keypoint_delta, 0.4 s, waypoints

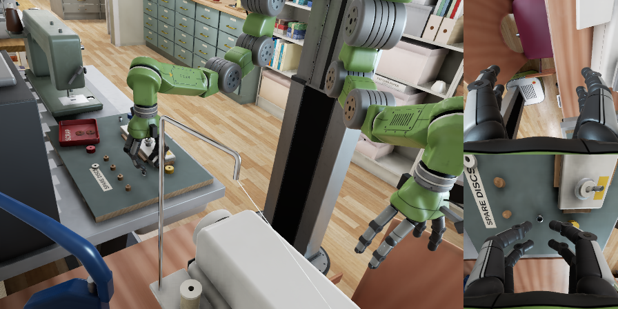R -180 548 818, 0 100 1, 80 0 60, 26, tips 18 -21 147, 18 21 147, -18 21 147, -18 -21 147. L 366 444 458, 0 100 0, -93 0 -38, 126, tips 18 74 147, 18 -74 147, -18 -74 147, -18 74 147. Base. Camera 625, 6 52 85, 99 -12 0

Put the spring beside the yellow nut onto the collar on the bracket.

R500505499502500501495501495t500500499i500500500m500500500r500500500 L500500500 B500500500
